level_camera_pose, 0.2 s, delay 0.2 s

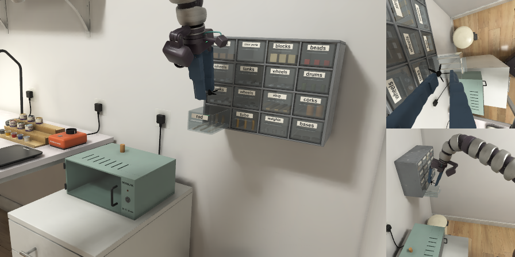R 32 143 954, 17 94 30, -47 34 -82, 36. Camera 585, 1 25 97, 100 -5 0
R508536489517594530453534418036

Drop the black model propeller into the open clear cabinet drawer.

R511550494517594529454534418033
